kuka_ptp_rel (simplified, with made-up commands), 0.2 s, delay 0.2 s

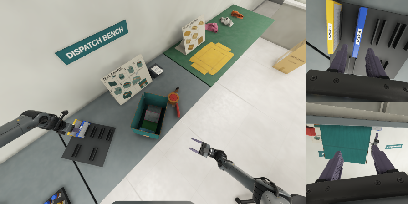R joints 1 45 -66 49 24 76 27, 279 -305 40, 41 91 -7, -89 38 -25, 64. L joints 82 75 -123 82 -49 3 -92, 369 578 142, 0 0 -100, -19 -98 0, 41. Torso joints 673. Base. Head 0 64. Camera 222 0 915, 44 0 -90, 0 -100 0

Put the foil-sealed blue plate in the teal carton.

R: PTP_REL {A1 0.06, A2 -0.10, A3 -0.04, A4 -0.04, A5 -0.02, A6 -0.03, A7 -0.02}
L: PTP_REL {A1 -3.83, A2 -2.74, A3 -0.27, A4 -3.44, A5 3.79, A6 1.21, A7 0.54}
